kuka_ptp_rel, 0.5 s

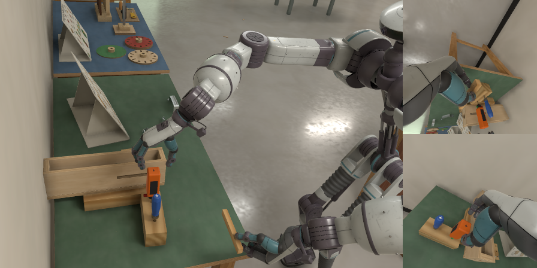R joints 114 12 -96 60 61 -68 64, 975 22 1063, 1 -1 -100, 99 -15 1, 66, tips 21 15 153, 30 101 155, 6 101 155. L joints 135 61 -146 104 -45 6 -40, 778 317 970, 78 -62 -7, 10 1 99, 6, tips 22 -40 153, 24 -76 155, 9 -56 79. Torso joints 488. Base. Camera 1241 906 1888, -34 -73 -60, -93 33 13

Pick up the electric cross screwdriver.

R: PTP_REL {A1 -3.92, A2 -0.94, A3 -1.06, A4 -2.79, A5 -0.34, A6 3.60, A7 0.13}
R: GRIP(66.2)
L: PTP_REL {A1 0.51, A2 0.00, A3 -0.34, A4 0.20, A5 -0.04, A6 -0.06, A7 0.13}
L: GRIP(0.0)
SET_torso({t1 -0.9})
